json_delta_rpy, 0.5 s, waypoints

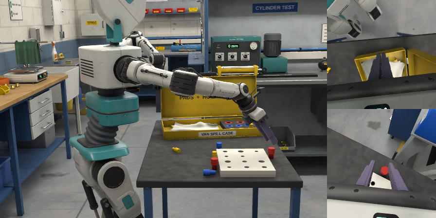R 524 -526 79, 56 -13 -82, -23 -97 0, 42. L 309 45 125, 0 0 -100, 49 87 0, 3. Base. Camera -621 -1687 576, 47 85 -22, 87 -49 -3

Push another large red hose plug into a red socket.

{"right": {"position": {"x": -6.3, "y": -12.6, "z": -37.8}, "rotation": {"roll": -0.1, "pitch": 0.1, "yaw": 0.0}}, "left": {"position": {"x": 0.3, "y": 0.2, "z": -0.1}, "grip": 0.05}, "base": {"forward": -0.1, "left": 0.1, "turn_left": 0.0}}
